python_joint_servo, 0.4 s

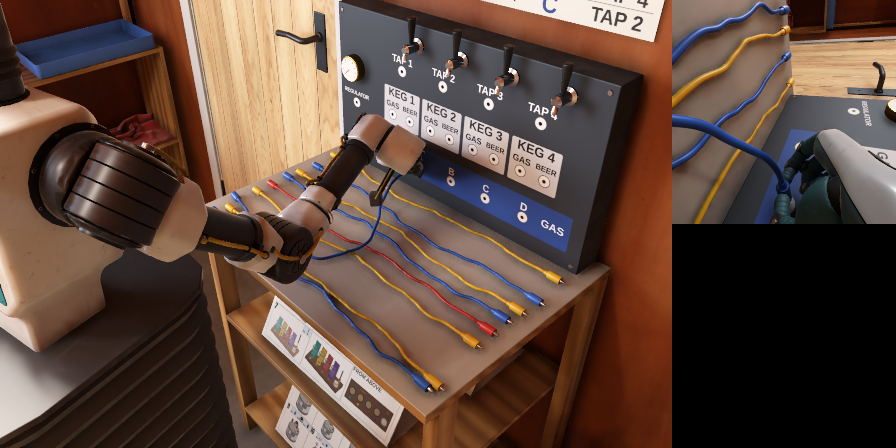R joints 45 -2 69 28 -59 -95, 735 -155 62, 72 -19 -67, 26 97 0, 3, tips 16 33 107, 19 57 110, 6 45 63, -10 43 56, -22 42 51. Torso joints 287. Base. Camera -286 -721 754, 65 49 -58, 58 -81 -4
arm.servo_j([0.789, -0.033, 1.202, 0.486, -1.028, -1.657])
arm.gripper.move(0.003)
arm.move_thumb(0.016, 0.033, 0.107)
arm.move_index(0.019, 0.057, 0.110)
arm.move_middle(0.006, 0.045, 0.063)
arm.move_ring(-0.010, 0.043, 0.056)
arm.move_little(-0.022, 0.042, 0.051)
torso.move(0.287)
base.move(0.000, 0.000, 0.000)

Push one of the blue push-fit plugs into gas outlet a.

arm.servo_j([0.831, -0.024, 1.131, 0.504, -1.010, -1.673])
arm.gripper.move(0.000)
arm.move_thumb(0.016, 0.043, 0.100)
arm.move_index(0.021, 0.042, 0.101)
arm.move_middle(0.006, 0.045, 0.062)
arm.move_ring(-0.011, 0.042, 0.056)
